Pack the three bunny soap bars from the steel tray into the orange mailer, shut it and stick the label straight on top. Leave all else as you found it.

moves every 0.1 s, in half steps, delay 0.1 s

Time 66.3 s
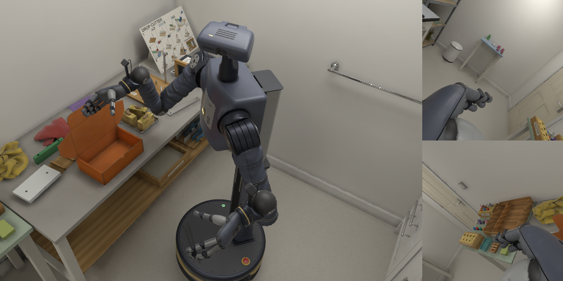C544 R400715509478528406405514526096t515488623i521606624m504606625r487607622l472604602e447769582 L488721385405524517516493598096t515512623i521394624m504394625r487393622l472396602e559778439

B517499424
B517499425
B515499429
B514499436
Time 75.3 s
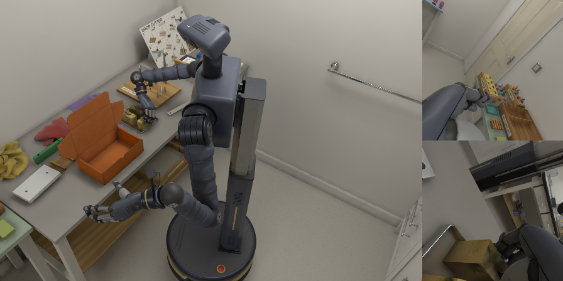C544 R424812605473587459583500445030t515525624i521569625m504570625r487570622l472568609e491757643 L422721414420525555555493583096t515512623i521394624m504394625r487393622l472396602e505778435

R500494500i499488497m500493498l500498500
R500470500500502500500t501520494
R498442498500506500500
R496434489502518500500t500520494
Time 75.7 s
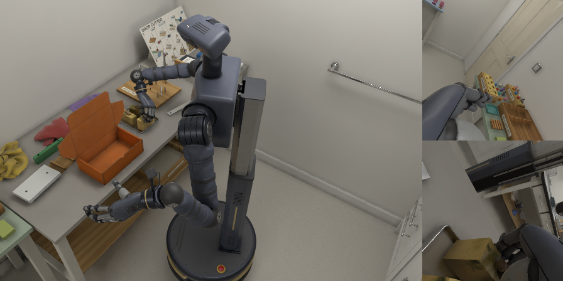C544 R424808605473587460583500444029t516526624i521570625m504569625r487569621l472566609e491756644 L422721414420525555555493583096t515512623i521394624m504394625r487393622l472396602e505778435

R495442477502530500500
R493456467500534500500
R490464463500536500500
R488470462500536500500
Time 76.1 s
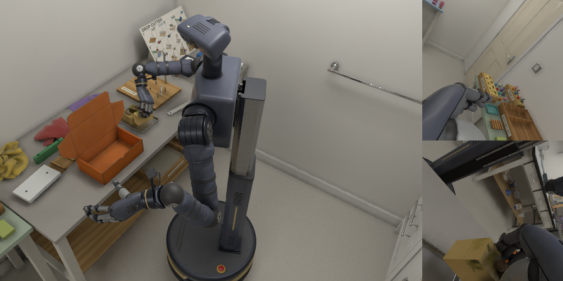C544 R422797599465588468569501427029t516526624i520570625m504569625r487569621l472565609e495753647 L422721414420525555555493583096t515512623i521394624m504394625r487393622l472396602e505778435

R488474462500536500500t499520494
R487476458500536500500
R486478454498536500500
R484480452498536500500
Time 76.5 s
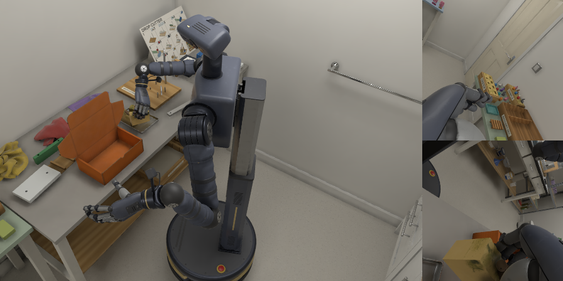C544 R419791591458588479547501412029t516526624i520569625m504569625r487569621l472565609e498754647 L422721414420525555555493583096t515512623i521394624m504394625r487393622l472396602e505778435

R483482448498536500500
R480482445497536503500
R480486445497536503500
R480490447498536500500t498520494
